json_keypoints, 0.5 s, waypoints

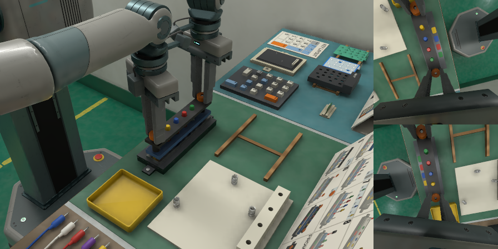R 505 -94 94, 0 0 -100, 93 -38 0, 25. L 513 91 94, 0 0 -100, -98 18 0, 26. Base. Camera 904 -568 622, -43 65 -63, 83 56 0
{"right": {"points": [505.3, -94.0, 214.2, 484.3, -85.1, 94.2, 526.0, -102.1, 94.1]}, "left": {"points": [513.0, 90.5, 214.1, 490.4, 94.8, 94.2, 535.6, 86.6, 94.1]}, "base": [0.0, 0.0, 0.000]}

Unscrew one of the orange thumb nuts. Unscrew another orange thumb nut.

{"right": {"points": [504.3, -93.9, 214.6, 477.2, -82.5, 94.7, 530.9, -104.4, 94.5]}, "left": {"points": [512.6, 89.9, 214.7, 484.8, 98.8, 94.8, 540.2, 81.5, 94.7]}, "base": [-0.1, 0.0, 0.000]}
